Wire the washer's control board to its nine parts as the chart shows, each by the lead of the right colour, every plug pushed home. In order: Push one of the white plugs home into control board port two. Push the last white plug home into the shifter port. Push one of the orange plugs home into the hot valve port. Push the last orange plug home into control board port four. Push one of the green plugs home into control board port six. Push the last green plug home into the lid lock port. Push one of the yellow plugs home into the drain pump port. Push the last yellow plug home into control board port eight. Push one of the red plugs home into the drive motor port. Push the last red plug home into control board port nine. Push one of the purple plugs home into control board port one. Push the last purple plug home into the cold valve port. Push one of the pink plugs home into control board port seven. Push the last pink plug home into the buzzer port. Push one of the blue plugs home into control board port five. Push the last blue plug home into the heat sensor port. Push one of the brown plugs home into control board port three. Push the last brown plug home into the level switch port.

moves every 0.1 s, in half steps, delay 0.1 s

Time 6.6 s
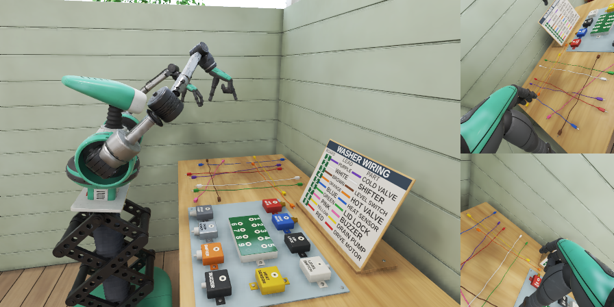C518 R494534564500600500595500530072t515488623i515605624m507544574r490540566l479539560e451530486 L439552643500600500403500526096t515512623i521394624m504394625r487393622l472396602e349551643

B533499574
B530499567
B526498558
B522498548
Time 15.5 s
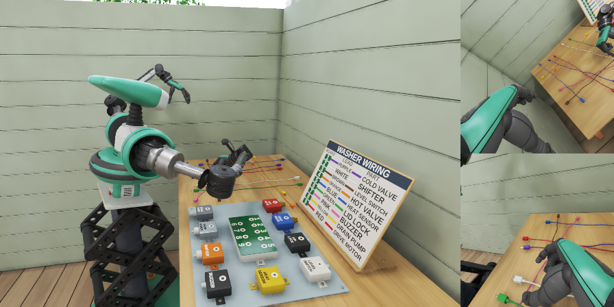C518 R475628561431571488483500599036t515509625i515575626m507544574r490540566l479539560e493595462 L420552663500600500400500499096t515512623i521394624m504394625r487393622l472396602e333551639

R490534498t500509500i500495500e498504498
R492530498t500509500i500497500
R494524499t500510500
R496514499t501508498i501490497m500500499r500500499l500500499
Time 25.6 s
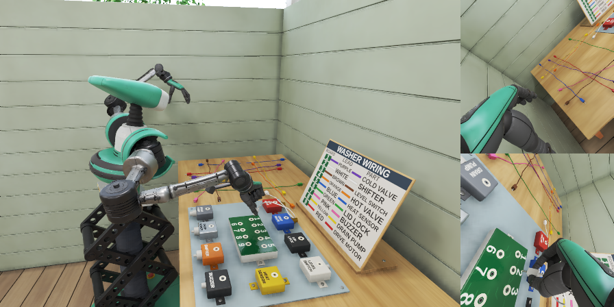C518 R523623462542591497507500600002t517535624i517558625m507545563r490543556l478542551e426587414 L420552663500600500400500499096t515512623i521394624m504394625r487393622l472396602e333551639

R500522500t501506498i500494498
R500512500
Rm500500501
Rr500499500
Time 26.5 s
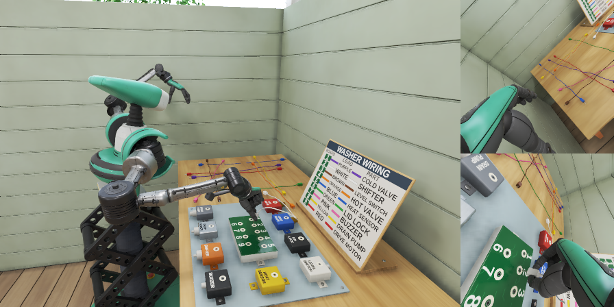C518 R523627462542591498506500600003t517534624i516559625m507545563r490542556l478542551e425588414 L420552663500600500400500499096t515512623i521394624m504394625r487393622l472396602e333551639

R506514501
R505510503
R505508503
R505506503
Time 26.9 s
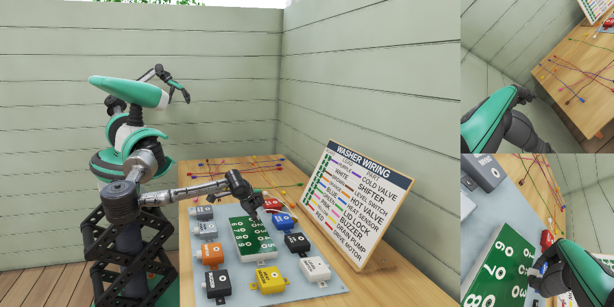C518 R524629462542590496506501600003t517534624i516559625m507545563r490542556l478542551e427587414 L420552663500600500400500499096t515512623i521394624m504394625r487393622l472396602e333551639

R504506501
R500506500t499507498l501499501
R496504499
R492500500
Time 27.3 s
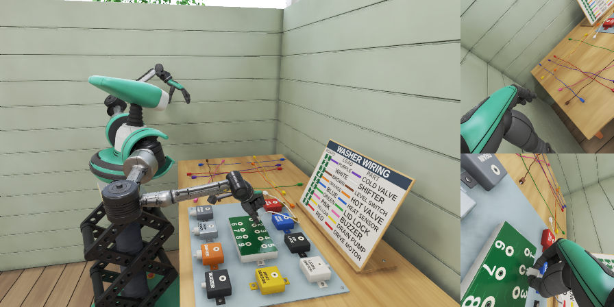C518 R525631462543590496506501600003t517534624i516559625m507545563r490542556l478542551e427587414 L420552663500600500400500499096t515512623i521394624m504394625r487393622l472396602e333551639

R492500500i501492497
R492500500t501506498
R492500500
R490500500i501493498
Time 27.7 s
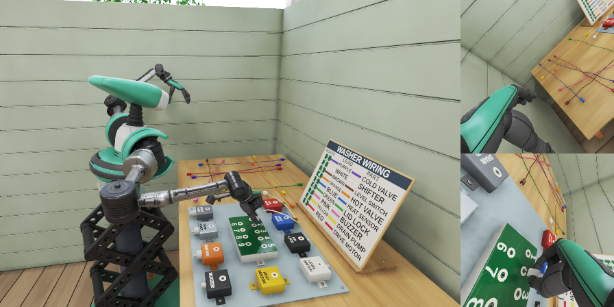C518 R523630463543590496506501600003t515534624i516559625m507545563r490542556l478541551e425587414 L420552663500600500400500499096t515512623i521394624m504394625r487393622l472396602e333551639

Rt502509498i501492498
Rt502507498i501494498
Rt501507498i501493498
hold
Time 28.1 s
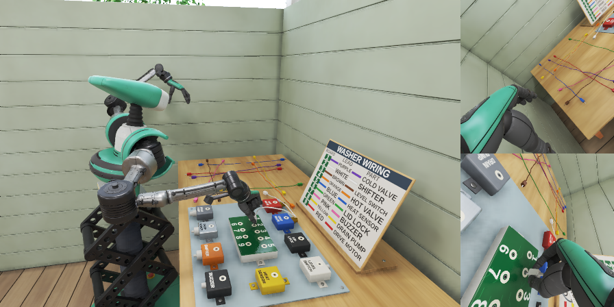C518 R522630463543590496506501600003t516534624i516559625m507545563r490542556l478541551e424587414 L420552663500600500400500499096t515512623i521394624m504394625r487393622l472396602e333551639

hold
hold
hold
hold
hold
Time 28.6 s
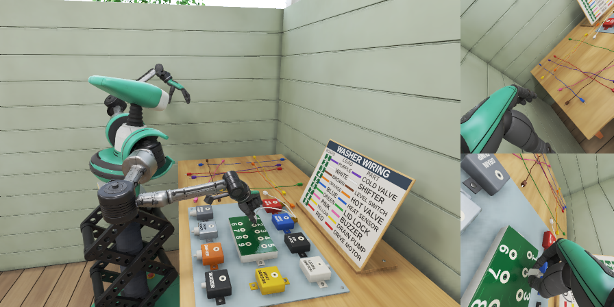C518 R522630463543590496506501600003t516534624i516559625m507545563r490542556l478541551e424587414 L420552663500600500400500499096t515512623i521394624m504394625r487393622l472396602e333551639

R500502500t501508498i502491497
Rt501509498r500501500l500501500
R500504500m500500499
R498506498t501511496i501489496
R498508498t502513495i502486495e500510502
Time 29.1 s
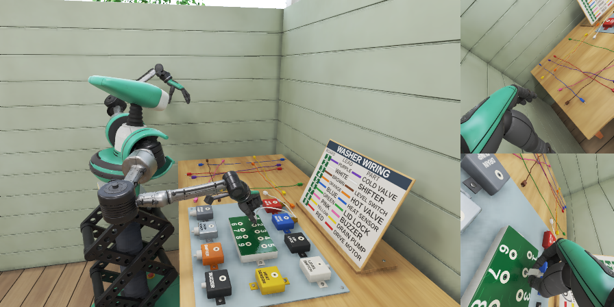C518 R522631463543590496506501600003t516534624i516559625m507545563r490543556l478542551e424587414 L420552663500600500400500499096t515512623i521394624m504394625r487393622l472396602e333551639

R498508498t502515494i502484494e500510502
R500510498t503517494i503482493r500500499e502502500
R500510498t503519493i504480492e502500500
Rt503520493
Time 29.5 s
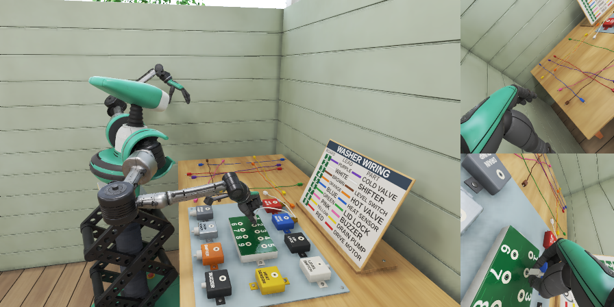C518 R522632463543590496506501600002t516535623i516558625m507545563r490543556l478542551e424588414 L420552663500600500400500499096t515512623i521394624m504394625r487393622l472396602e333551639

R500508498
Ri501479491
Rt502519493i499479491
hold
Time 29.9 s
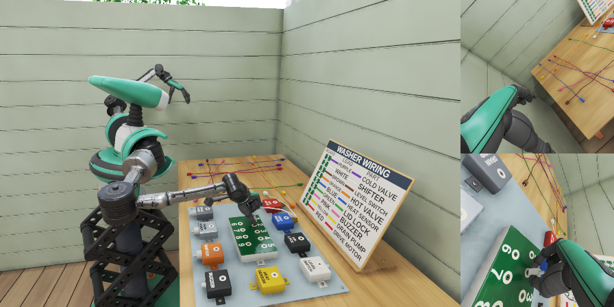C518 R522632463543590497506501600000t513536623i528555625m507545563r490543556l478542551e424589414 L420552663500600500400500499096t515512623i521394624m504394625r487393622l472396602e333552639

Rt505519493i490486494
Ri494483492
hold
Rt508520493i502479491
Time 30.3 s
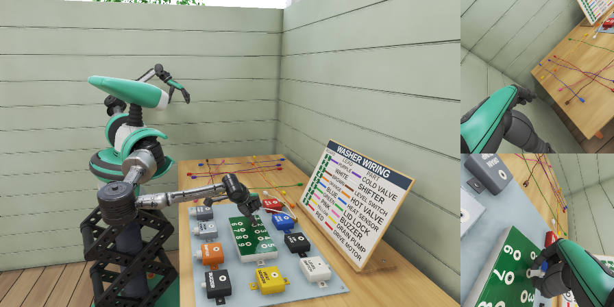C518 R521633463542591497505501600001t509536623i517557625m507545563r490543556l478542551e424589414 L420552663500600500400500499096t515512623i521394624m504394625r487393622l472396602e333552639

hold
hold
hold
R509498498501502515500t506517494i503483493
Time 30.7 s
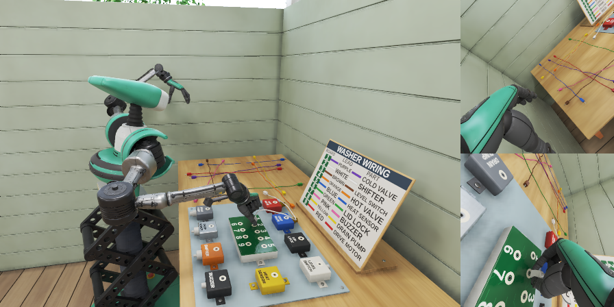C518 R521633463542591497505501600001t510535624i516557625m507545562r490543556l478542551e424589414 L420552663500600500400500499096t515512623i521394624m504394625r487393622l472396602e333552639

R513496498504502531500t502507498i501493498
R515496499505500538500t500499500i499500500
R514490501503500533500t500499500i500501500
R510472500501500523500t499498500i499502500
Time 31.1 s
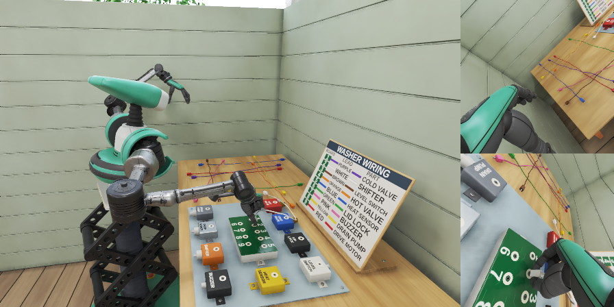C518 R522632463524597498505500600004t511533624i516559626m507545562r490543556l478542551e435585414 L420552663500600500400500499096t515512623i521394624m504394625r487393622l472396602e333552639

R506452501t499498500i500502500
R502460500t500496500i499504500m500500501r500499501l500500501
Rt503497500m500499505r500498504l500498503
R500498500t504498501i500503500m500499504r500499503l501497505
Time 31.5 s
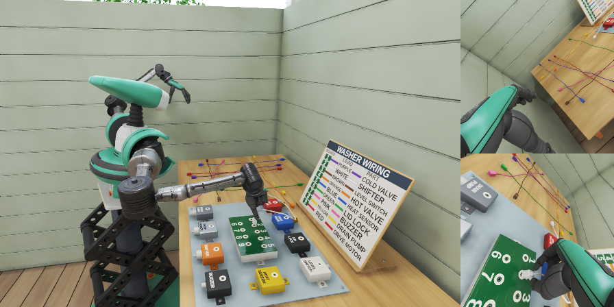C518 R523626463517599499505501600008t510530624i515562626m507545563r490543556l478542552e438584415 L420552663500600500400500499096t515512623i521394624m504394625r487393622l472396602e333551639

Ri500502500m499499507r500498506l500499504
Rt503500501m499500503r500499504l500500502
R498500500502500498500t502506500i500494500m499500507r500499506l501499504
R496498497506500499500t501507500i500494500m500500505
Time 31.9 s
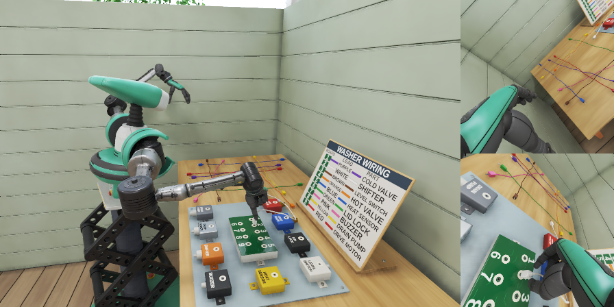C518 R523626463517599499506500600010t514529625i515565626m506544569r490540562l478540556e438584415 L420552663500600500400500499096t515512623i521394624m504394625r487393622l472396602e333552639

R496498497509500498500i501494500l501499503
R498500498508500500500t501505499i501495499
R500502498508498500500t501510497i502490497m500500498r500500498l500501498
R500502498508498500500t500501500i500499500m500500501r500500501l500501500
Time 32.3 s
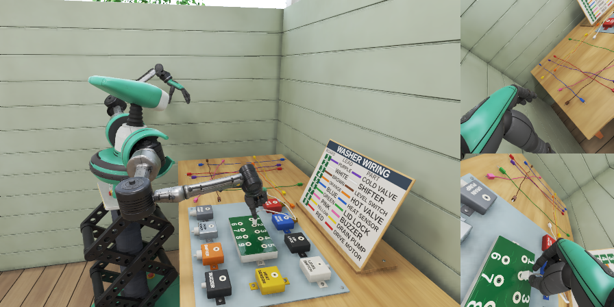C518 R523626462517598504505495600000t515537624i516557625m506544574r490540566l479539560e436585414 L420552663500600500400500499096t515512623i521394624m504394625r487393622l472396602e333552639

R500504500506498499500m500500501r500500501
R500508498t499497501i499503501r500500501l500500501
R500512498
R500516500t500499500
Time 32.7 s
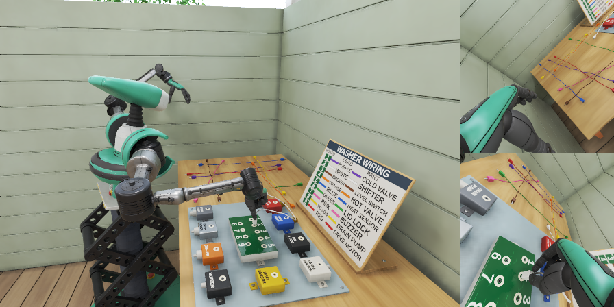C518 R523627462518598508504492600000t515537625i516557626m506544575r490540566l479540559e436586414 L420552663500600500400500499096t515512623i521394624m504394625r487393622l472396602e333552639

R500520500
R500528498
R501528496
R502516498t501503499i500497499
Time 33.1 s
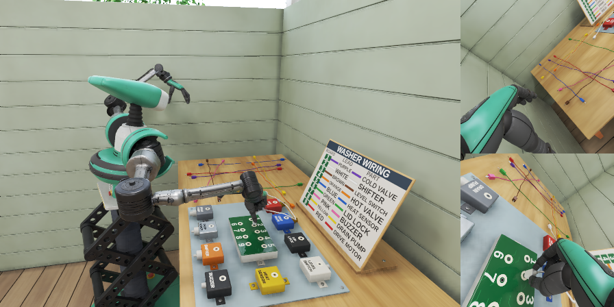C518 R523630462518598508504491600003t514534625i515560626m506544574r490540566l478539559e436586414 L420552663500600500400500499096t515512623i521394624m504394625r487393622l472396602e333552639

R498510500t501503499i500496499
Rt501504499i501496499
Ri501495498
hold
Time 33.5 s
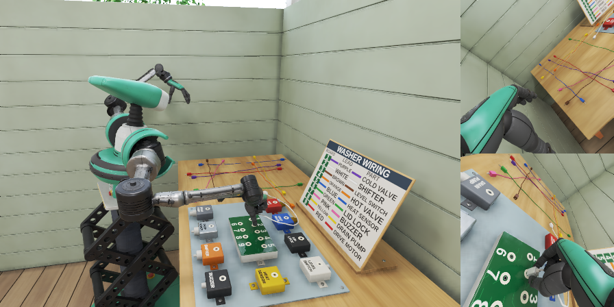C518 R523632462518598508504491600002t515534625i516560626m506544574r490540566l478539559e436586414 L420552663500600500400500499096t515512623i521394624m504394625r487393622l472396602e333552639

Rt501505499i501494498
Rt501504499i501496499
Rt501507498i501493498m500500499r500500499
Rt501509497i501491497m500500498r500500498l501500499
R500502500498502502500t501505498i501494498m500500499r500500499
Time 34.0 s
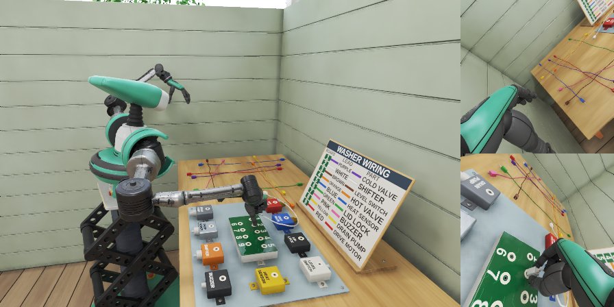C518 R523632462518598508504491600002t515535625i516560626m506544573r490540566l478539559e436586414 L420552663500600500400500499096t515512623i521394624m504394625r487393622l472396602e333552639

R500500502494504501500t501499499i500500499m500500501
R500498502492502500500t500495500i499505500r500500501l500500501
R500494502492500500500t500494500i499506500m500500502
R500476502492500500500i499505500r500500501
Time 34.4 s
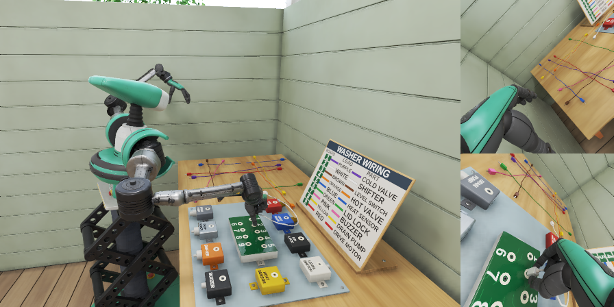C518 R523632462518598503506495600006t515532624i515562625m506544573r490540565l479539559e436585414 L420552663500600500400500499096t515512623i521394624m504394625r487393622l472396602e333552639

R499462504492500500500t500498500i500502500m500500502
R497470504m500500501e506504501
Re502504500
Rm500500499
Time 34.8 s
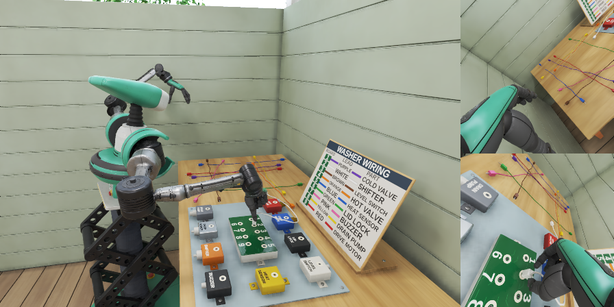C518 R523626463517598499506500600011t515529624i515565625m506544575r490540566l479539559e437585414 L420552663500600500400500499096t515512623i521394624m504394625r487393622l472396602e333551639

R500500498
hold
R500498500t500504500i500496500
R500498500504500501500
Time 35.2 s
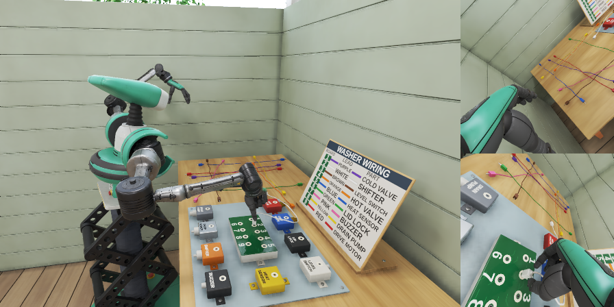C518 R523626462517598499506500600010t515529624i515565625m506544574r490540566l479539559e437584414 L420552663500600500400500499096t515512623i521394624m504394625r487393622l472396602e333551639

R498498498508500500500t500504500i500495500
R498500498508498500500t500504500i500495500
R498500498508498500500
R500500498508498500500i500497499
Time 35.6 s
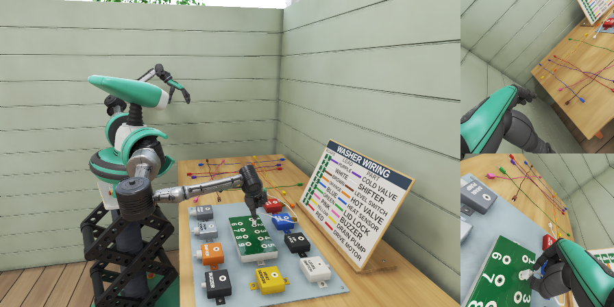C518 R522626462517598504505495600002t515534624i516559626m506544574r490540566l479539559e436585414 L420552663500600500400500499096t515512623i521394624m504394625r487393622l472396602e333551639

R500504498t501510497i502489496m500500498r500500498l500500499
R500508500t500501500i500499500m500499500r499500500l500499500
R500514500t501506498i501494498m500500499r500500499l500500499
R500518498t501511496i502489496m500500497r500500497l501500497
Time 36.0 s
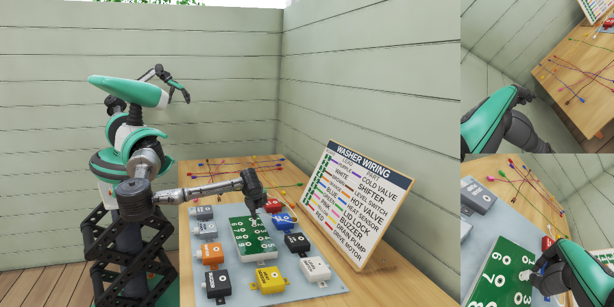C518 R523627462518598507505492600000t515537624i516555625m507543573r490540565l479539559e436586414 L420552663500600500400500499096t515512623i521394624m504394625r487393622l472396602e333551639

R500522498t502513496i503486495m500500497
R500528498t502511496i502488495m500500497r500500497
R499530496i502489496m500500497r500500497l501500498
R501524494t502509497i501490496m500500497l500500498
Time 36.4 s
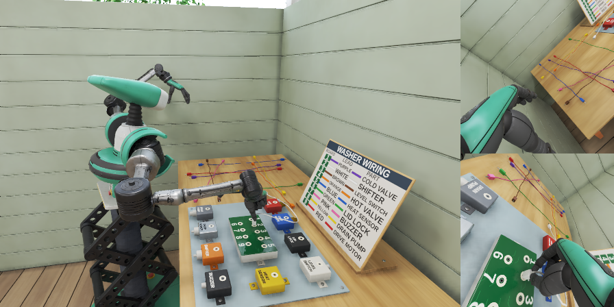C518 R523629463518598508505492600000t514539623i517554624m507544570r490540562l479539556e436586414 L420552663500600500400500499096t515512623i521394624m504394625r487393622l472396602e333551639

R501524494500500502500t502508498i501491497m500500497r500500497l500500498
R503524495m500500497r500501497l500500498
R503524496m500500497l500501498
R502524498
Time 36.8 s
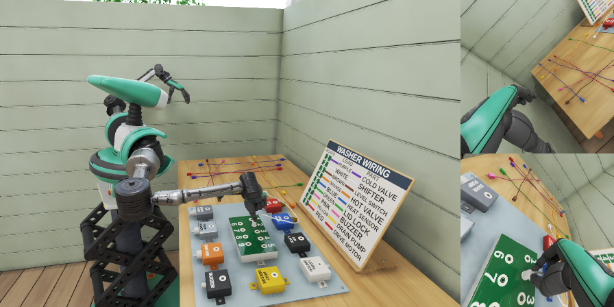C518 R523629462519598508505491599000t513539623i516554624m507544566r490540558l479539553e436586414 L419553663500600500400500499096t515512623i521394624m504394625r487393622l472396602e333551640

R500524498t502507498i501492497m500500497r500501498l500501498
R496524497i501493498m500501498
R497524495t502506498m500501498r499501499l500501499
R501524496r499502499
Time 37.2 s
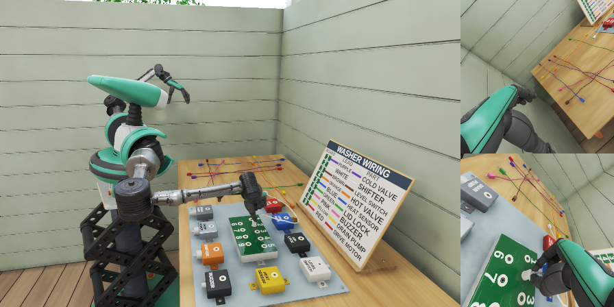C518 R522629463519598508505491599000t513539623i516554624m507545563r491541556l478541551e435586414 L420552663500600500400500499096t515512623i521394624m504394625r487393622l472396602e333551639

Ri501493498
Rt503505499i501494498
hold
hold
R500508498493500503500t503504499i501496499m500500501r500500501
